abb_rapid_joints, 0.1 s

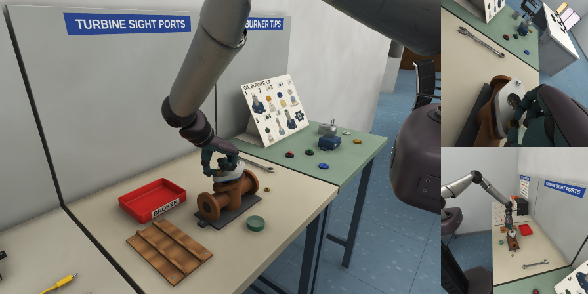R joints -41 72 -38 81 7 56 120, 541 40 135, 0 0 -100, -25 -97 0, 5, tips 18 32 106, 18 60 108, 6 44 71, -10 40 63, -21 40 56. Torso joints 922. Base. Camera 121 543 505, 58 -71 -40, -78 -63 -1
MoveAbsJ [-41.3,72.1,-37.6,80.6,6.9,56.0,119.5], vmax, fine, tool0;
g_MoveTo 5.0;
Set_thumb [17.6,31.7,105.6];
Set_index [18.3,59.7,107.9];
Set_middle [6.4,43.7,71.2];
Set_ring [-10.2,39.9,63.4];
Set_little [-21.1,39.5,56.5];
Set_torso [922.5];
Set_base [0.0,0.0,0.0];

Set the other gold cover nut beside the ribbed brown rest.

MoveAbsJ [-44.2,69.5,-37.6,88.6,1.1,41.5,110.2], vmax, fine, tool0;
g_MoveTo 0.0;
Set_thumb [18.5,40.5,101.7];
Set_index [20.5,47.6,101.8];
Set_middle [6.4,43.7,68.1];
Set_ring [-10.3,40.0,61.1];
Set_little [-20.7,40.0,54.5];
Set_base [0.2,0.0,0.0];
